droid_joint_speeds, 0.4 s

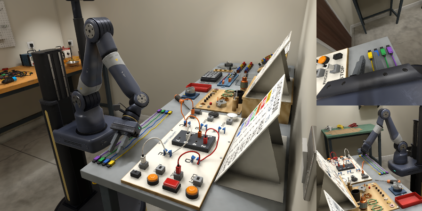R joints 6 32 111 -71 59 -44, 406 -221 46, 0 -82 -57, -100 1 0, 27. Torso joints 440. Base. Camera 924 -781 511, -46 81 -37, 88 48 -6

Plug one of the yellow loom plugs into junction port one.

[0.01, 0.14, -0.01, -0.07, -0.03, 0.14, 0.89, 0.000, 0.000, 0.000, 0.000]
